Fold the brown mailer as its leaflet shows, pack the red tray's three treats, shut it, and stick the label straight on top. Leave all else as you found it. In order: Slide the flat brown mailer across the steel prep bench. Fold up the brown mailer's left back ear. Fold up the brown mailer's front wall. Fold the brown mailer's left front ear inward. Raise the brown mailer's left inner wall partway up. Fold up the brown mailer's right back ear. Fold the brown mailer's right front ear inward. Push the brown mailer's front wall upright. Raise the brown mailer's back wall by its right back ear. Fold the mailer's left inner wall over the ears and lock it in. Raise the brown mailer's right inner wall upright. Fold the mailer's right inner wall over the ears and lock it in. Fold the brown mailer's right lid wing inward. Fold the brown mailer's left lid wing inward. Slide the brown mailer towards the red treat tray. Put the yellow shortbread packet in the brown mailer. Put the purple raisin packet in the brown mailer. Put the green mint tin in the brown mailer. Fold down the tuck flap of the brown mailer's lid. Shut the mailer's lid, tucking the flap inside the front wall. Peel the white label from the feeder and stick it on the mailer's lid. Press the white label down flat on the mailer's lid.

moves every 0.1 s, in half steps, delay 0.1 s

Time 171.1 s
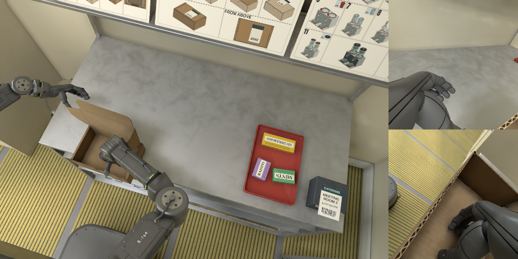C567 R424772330528595488413530539034t513516605i517561605m503564605r489564602l477565592e485708278 L392743380561564453452483414066t513500605i518422605m503421605r489421602l477421590e313699320

Ri502523500
Ri502524499
hold
Ri502525499
hold
L499502503
Ri501525499
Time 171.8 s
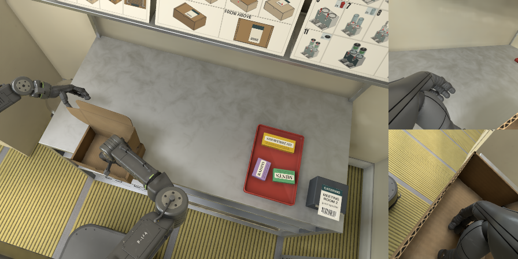C567 R424772330528595488413530539035t513516605i518562605m504564605r489564602l477565592e485707278 L392744380561564453452483414066t513500605i518422605m503421605r489421602l477421590e313699320

L498502501
Ri501526499m499508503
R502520496
hold
L499502498
L493502478
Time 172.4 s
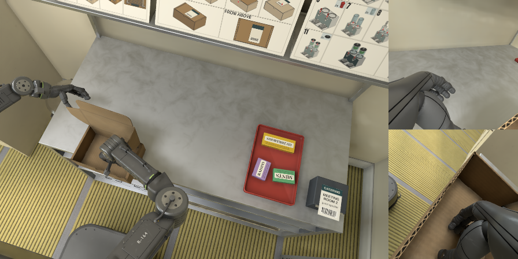C567 R424772330528595488413530539035t513516605i518562605m504564605r489564602l477565592e485707278 L392744380561564453452483414066t513500605i518422605m503421605r489421602l477421590e313700320

Ri501527498 L485502457
Rm498507503 L483504439
L489506430e441486475
L499510428
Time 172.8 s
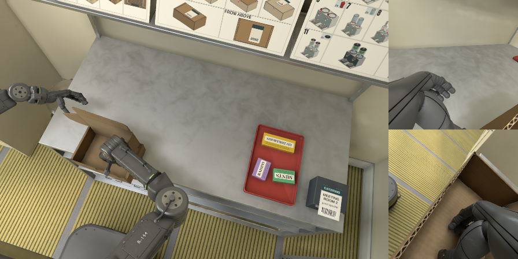C567 R424772330528595488413530539034t513516605i518562605m503564605r489564602l477565592e485707278 L390744373561564454453483414064t513498605i518422605m503421605r489421602l477421590e307699317

L515510429
R505520497i501527498m499508503 L533504439t500503499
L547496451t500500499i500503500m500503500r500502500l500509502
Ri502528498 L555486470498500497500t501494500i500509500m500508500r500508500l500511502
